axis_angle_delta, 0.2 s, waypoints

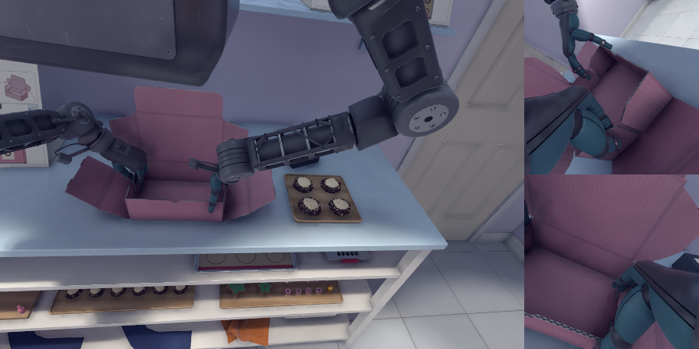R 212 -122 62, -7 18 -98, 100 2 -7, 96, tips 15 -8 123, 21 104 125, 5 106 126, -13 108 121. L 250 102 49, 25 0 -97, -1 100 0, 0, tips 15 -38 124, 16 -53 126, 6 -45 62, -10 -43 56. Base. Camera -351 -196 624, 77 -6 -64, 3 -99 13

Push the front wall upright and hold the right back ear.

right position: 0.0 -0.2 -0.3; rotation: 0.71 0.61 -0.35 1.3; thumb: 0.0 0.1 0.1; index: 0.1 0.1 0.0; middle: -1.5 0.6 -0.3; ring: 1.4 -1.7 0.3
left position: -0.2 0.0 -0.3; rotation: 0.54 0.82 -0.21 0.7; thumb: 0.0 0.0 0.0; index: 0.0 0.0 0.0; middle: 0.0 0.1 0.1; ring: 0.0 0.0 0.0
base: 0.0 0.0 0.0
